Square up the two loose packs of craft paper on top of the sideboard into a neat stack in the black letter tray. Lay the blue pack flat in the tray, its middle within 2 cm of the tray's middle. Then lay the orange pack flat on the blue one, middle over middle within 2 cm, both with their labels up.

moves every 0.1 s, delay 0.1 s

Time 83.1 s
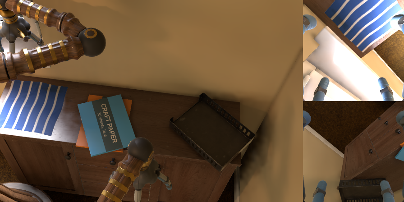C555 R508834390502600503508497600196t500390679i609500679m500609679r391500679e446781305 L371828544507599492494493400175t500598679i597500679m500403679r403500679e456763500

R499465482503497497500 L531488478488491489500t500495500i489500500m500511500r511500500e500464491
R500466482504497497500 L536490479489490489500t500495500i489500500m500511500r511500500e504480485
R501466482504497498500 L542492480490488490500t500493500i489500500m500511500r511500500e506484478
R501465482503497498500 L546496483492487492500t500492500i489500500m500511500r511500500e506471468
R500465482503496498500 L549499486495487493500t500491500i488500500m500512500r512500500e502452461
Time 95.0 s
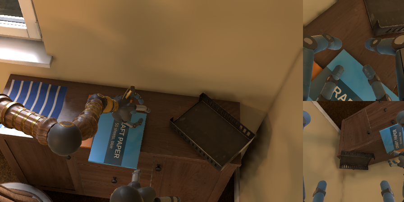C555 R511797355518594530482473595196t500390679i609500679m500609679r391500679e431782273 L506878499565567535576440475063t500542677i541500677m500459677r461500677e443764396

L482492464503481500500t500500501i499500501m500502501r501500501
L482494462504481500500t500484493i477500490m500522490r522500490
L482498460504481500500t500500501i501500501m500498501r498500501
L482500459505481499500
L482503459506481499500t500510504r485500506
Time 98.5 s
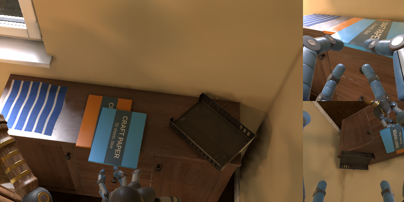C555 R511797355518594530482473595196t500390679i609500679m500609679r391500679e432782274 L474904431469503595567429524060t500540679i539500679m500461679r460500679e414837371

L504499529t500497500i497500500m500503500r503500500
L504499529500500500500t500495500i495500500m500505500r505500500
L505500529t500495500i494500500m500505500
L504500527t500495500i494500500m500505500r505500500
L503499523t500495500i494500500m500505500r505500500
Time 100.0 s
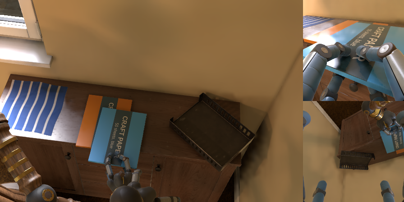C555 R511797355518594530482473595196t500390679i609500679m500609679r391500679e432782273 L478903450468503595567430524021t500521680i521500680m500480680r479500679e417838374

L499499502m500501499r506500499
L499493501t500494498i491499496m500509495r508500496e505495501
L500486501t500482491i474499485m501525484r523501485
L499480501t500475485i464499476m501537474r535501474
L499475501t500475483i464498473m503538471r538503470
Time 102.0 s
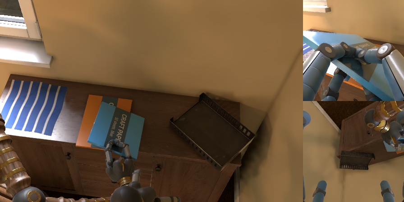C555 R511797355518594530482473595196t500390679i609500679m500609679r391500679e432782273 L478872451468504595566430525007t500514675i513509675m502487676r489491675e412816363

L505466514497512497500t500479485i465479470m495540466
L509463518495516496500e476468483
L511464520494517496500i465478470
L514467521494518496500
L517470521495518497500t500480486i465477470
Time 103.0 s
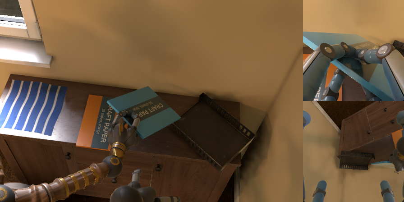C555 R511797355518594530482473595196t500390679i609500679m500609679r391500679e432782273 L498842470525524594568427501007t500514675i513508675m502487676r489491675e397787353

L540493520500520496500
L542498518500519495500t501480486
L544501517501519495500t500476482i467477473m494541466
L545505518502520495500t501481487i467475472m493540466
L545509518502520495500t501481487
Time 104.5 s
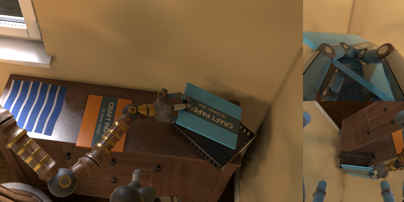C555 R511797355518594530482473595196t500390679i609500679m500609679r391500679e431783273 L565857496596513523523417450007t500514675i513508676m501487676r489491675e432847395

L515515521497520496500
L512515522497520496500
L510513522497519497500
L507513523496519498500
L505511520496517498500t501479485i469474474m490539468
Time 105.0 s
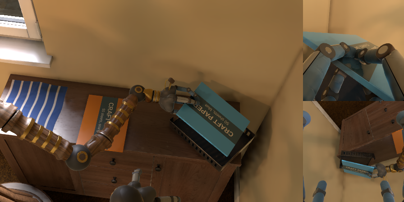C555 R511797356518594530482474595196t500390679i609500679m500609679r391500679e431782273 L574866506599511488503414449007t500514675i513508676m501487677r489491675e442857426

L502508516497513498500t501479485
L500503509498509498500t501479484
L499499503t501479484
Lt501479484m489539468
L499497499498500498500t501479484
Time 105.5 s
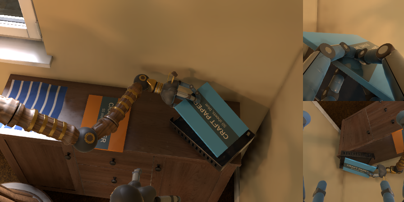C555 R511797356518594529482474595196t500390679i609500679m500609679r391500679e431782273 L575870512595509471494413452007t500514675i513508676m501487677r489491675e447856447

Lt501479484i469474475
Lt502479484
L502500497499500500500t502478484
L509503491501500503500t502478484
L512509488503500504500t502478484i470474475m488539468
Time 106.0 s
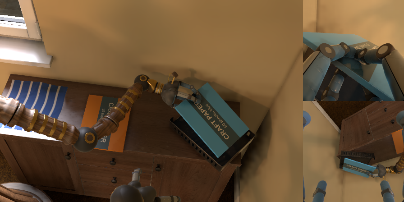C555 R511797356518594529482474595196t500390679i609500679m500609679r391500679e432782273 L576871511595510471495413452007t500514675i513508676m501487677r489491675e447856447

L509516489504499504500t502478484
L504520493504499504500t501489492i481489488m496522486r521505486
L502517496502500502500t500501500i499500500m500501500r501500500
L500513501502501501500i501500500m500499500r499500500
L500510504505501503500t500501500i501499500r499500500
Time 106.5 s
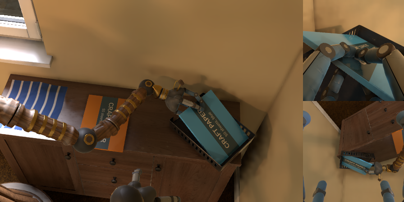C555 R511797356518594530482474595196t500390679i609500679m500609679r391500679e431782273 L581880507594519472501416445011t500516676i514509677m502485678r488490676e446857447

L501509505508502505500t500501499i501499499m499500499r499501499
L501509506510503506500t500502499i502500499m500499499r499501499
L501510507511503506500t500510501i511497501m500489499r489504500
L502510507511502506500t500517503i518496503m500480500r482504502
L502509507510502506500t500522503i522494503m500472500r474505502
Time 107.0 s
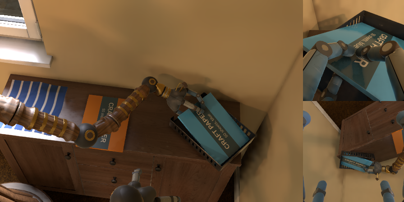C555 R511797356518594530482474595196t500390679i609500679m500609679r391500679e431782273 L582887510590533472506427432026t500523676i520506676m500477677r479491676e447857452

L501507504509502505500t500522502i522495502m500469499r470506501
L500504503506501504500t500520501i521497501m500479501r468508499
L499501501503501502500t500519500i520498500m500486501r468508497
L499498500t500518500i520499500m500489502r470509496
Lt500513500i515499500m500490501r477506497
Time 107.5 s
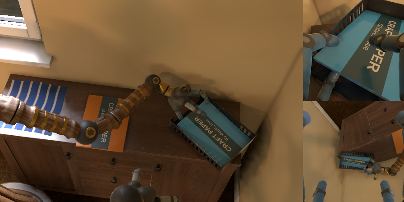C555 R511797356518594529482474595196t500390679i609500679m500609679r391500679e432782273 L582891512587542474508436423092t500556679i552500679m500444678r434500677e447856456

Lt500506500
Li504500500r496502500
L499499499500499503500m499497500r503501502
L500499500501499507500r507500503
L501500500503500511500r510499503
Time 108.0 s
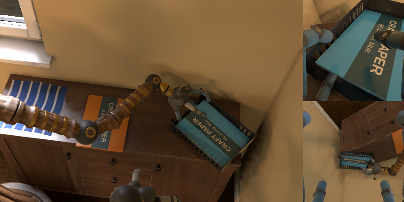C555 R511797356518594529482474595196t500390679i609500679m500609679r391500679e431782273 L582891512586545475510437423108t500565679i564500679m501437679r418504675e447856456

L503500501504500515500m499497500r512498503
L503501501504500517500m499498500r512498502
L502500501505499518500r511499502
L501500502505499517500m500501500r509500501
L499499503504500514500r508500500
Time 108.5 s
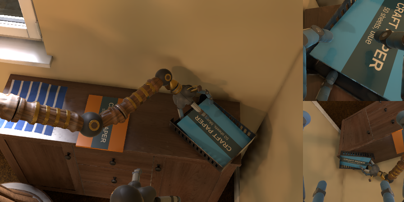C555 R511797356518594529482474595196t500390679i609500679m500609679r391500679e431782273 L584893513570568479526449418110t500565679i564500679m500435679r433500679e452847461

L495499506503500511500
L490499507502500508500
L487498509501499505500r502501500
L486498511501499504500m500496500r501501500
L486498510501500504500r500502500
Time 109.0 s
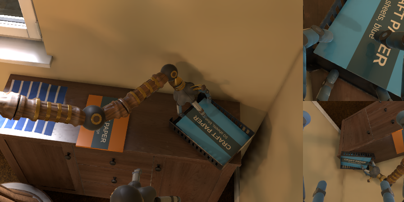C555 R511797356518594529482474595196t500390679i609500679m500609679r391500679e431782273 L580894517559579483533457416106t500565679i564500679m500439679r438499679e455842466

L486498510501500504500m500494500
L486493509m499494501r499502500e502496502
L487485506499500499500
L488471502497500493500m499500500r500502500
L488459499495500488500m500502500r500502500
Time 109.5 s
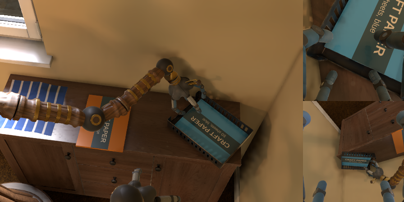C555 R511797356518594529482474595196t500390679i609500679m500609679r391500679e432782273 L574892522557581484534458416112t500565679i564500679m500433679r436499679e454842465

L489456497495500485500r499500500
L490459497495500484500r499499500
L492467498495500485500
L494475498496500488500
L496485499497500493500
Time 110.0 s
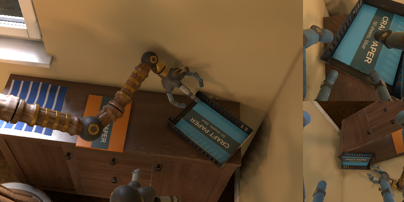C555 R511797356518594530482474595196t500390679i609500679m500609679r391500679e432782273 L569870521576561478522444420110t500565679i564500679m500435679r436500679e453847456

hold
hold
hold
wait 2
L499498498
L499497497
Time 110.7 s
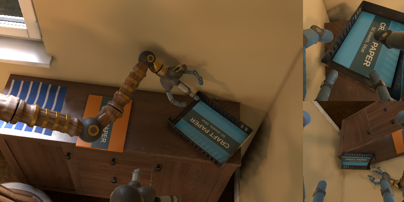C555 R511797356518594529482474595196t500390679i609500679m500609679r391500679e432783273 L568866521579556477519441421110t500565679i564500679m500435679r436500679e452847454

hold
hold
hold
L490501501499498497500t500496500i496500500m500504500r504500500
L479503503498494495500i494500499m500506499r506500499
L467506505497490492500t500485497i478500495m500522495r523500495e484524473
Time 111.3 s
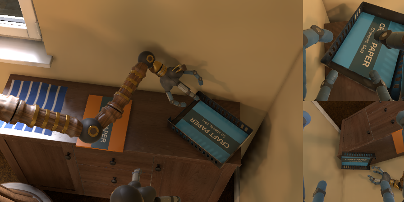C555 R511797356518594529482474595196t500390679i609500679m500609679r391500679e432782273 L567866520580555477518440422109t500564679i564500679m500436679r436500679e452849453

L460507505497488490500t500499500i498500500m500502500r502500500
L457509505497487490500t500501501
L456509504496486490500
L455508503497485490500
L454507502497485491500e469522461
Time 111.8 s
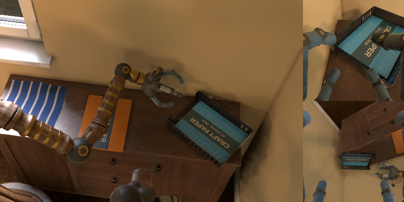C555 R511797356518594530482474595196t500390679i609500679m500609679r391500679e432782273 L547870523592539494524432431098t500559679i558500679m500441679r442500679e439864435

L453506499497484494500e470516459
L452506497497483497500e470510456
L452504495496483501500e475501456
L451503496495484505500e483492459
L451503498495486509500e493486467
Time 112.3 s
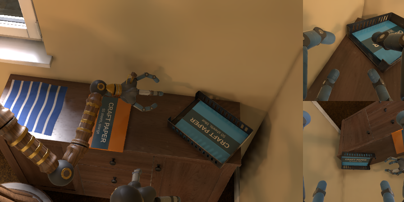C555 R511797356518594530482474595196t500390679i609500679m500609679r391500679e432782273 L521873524593531520537426444100t500559679i559500679m500440679r441500679e423871413

L452504502493488512500
L452505506492490513500
L451505509492491514500
L452506512492492514500
L454506513492493513500
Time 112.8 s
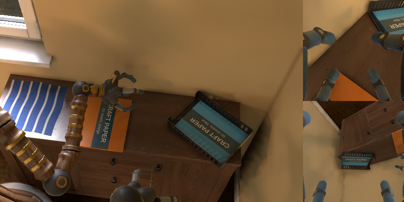C555 R511797355518594530482473595196t500390679i609500679m500609679r391500679e432783273 L497876525581549533559429461100t500559679i559500679m500440679r441500679e423864402

L463505511493495511500
L474503508495497508500
L486502505497498505500
hold
hold
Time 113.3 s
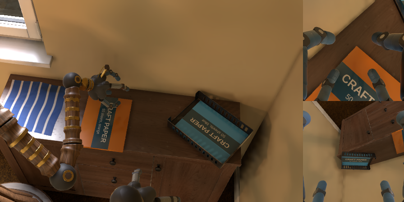C555 R511797355518594530482474595196t500390679i609500679m500609679r391500679e432783273 L478879530566567534575438475100t500559679i559500679m500440679r441500679e429861407

hold
hold
hold
L499500502
hold
L499500501
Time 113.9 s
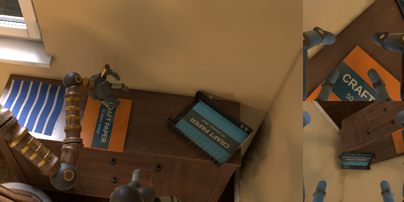C555 R511797355518594530482474595196t500390679i609500679m500609679r391500679e432783273 L477879530566567534575439476100t500559679i559500679m500440679r441500679e430861407

hold
L499500500
L499501501
L499504503500503500500
L499509507500507500500
L498514511500512500500
L497517513500514499500
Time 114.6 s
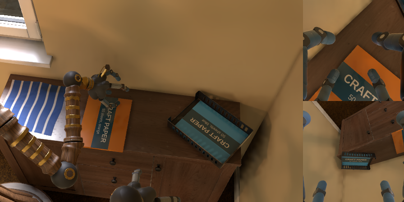C555 R511797355518594530482473595196t500390679i609500679m500609679r391500679e432783273 L478880531567567532574439473100t500559679i559500679m500440679r441500679e430863411

L497517511499512499500
L498515507499509500500
L498514504500505500500e494511511
L499514501500502499500
L498511495
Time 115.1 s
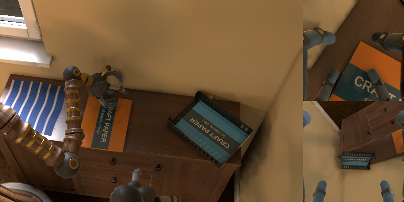C555 R511797356518594530482474595196t500390679i609500679m500609679r391500679e432783273 L477890536572567517567439459100t500559679i559500679m500440679r441500679e429871424

L497508488
L497504482
L496500478
L496499476
L496500476m498500500
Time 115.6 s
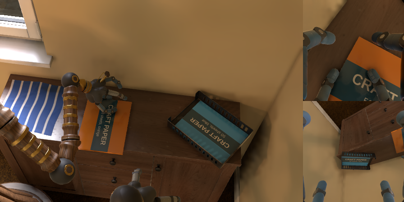C555 R511797356518594530482474595196t500390679i609500679m500609679r391500679e432783274 L476894528573567517567438458100t500559679i559500679m501440679r441500679e425871416

L497500478
L497500482
L498500490m498500500
hold
L499499500
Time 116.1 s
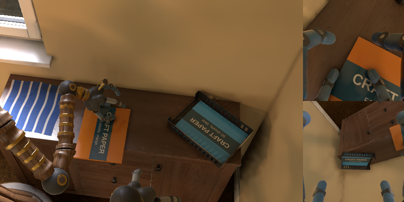C555 R511797355518594530482474595196t500390679i609500679m500609679r391500679e432783273 L475894518572567517567438458100t500559679i559500679m501440679r441500679e420869405

Lm498500500
hold
Lm498501500
L500494500t500494500i495500500m499506500r506500500
L500483499t500488500i489500500m500511500r511500500
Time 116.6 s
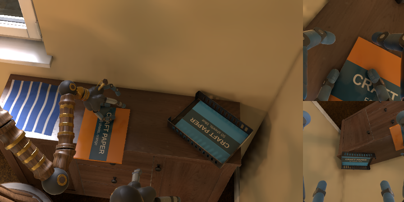C555 R511797355518594530482474595196t500390679i609500679m500609679r391500679e432783273 L475894518572567517567438458100t500559679i559500679m500440679r441500679e420869405

L505478492501496498500t500488500i488500500m500512500r512500500
L514479480503491494500t500487500i488500500m501512500r512500500
L519484469505488491500t500494500i489500500m500511500r511500500
L519487465506486491500t500494500i495500500m500505500r505500500e460468433
L517490464506484491500t500499500i499500500r501500500e455462435
